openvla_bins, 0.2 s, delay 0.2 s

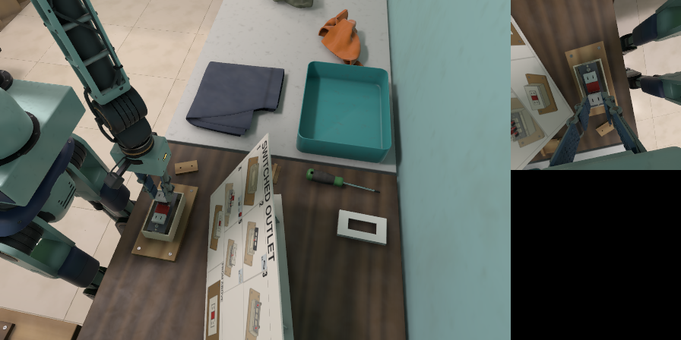R -226 52 797, 1 56 83, -98 -15 11, 28. Base. Camera 1601, -1 -55 -83

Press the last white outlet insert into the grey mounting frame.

129 129 131 128 128 128 33 128 128 128
